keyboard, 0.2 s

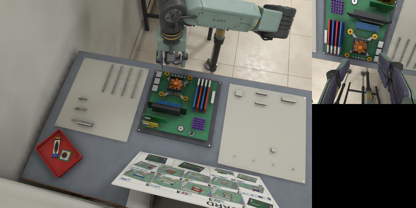R 5 705 484, 0 100 0, -100 0 6, 61. Base. Camera 1681, -6 90 43, 100 7 0

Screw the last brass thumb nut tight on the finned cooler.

> d3 r8 s6 z9
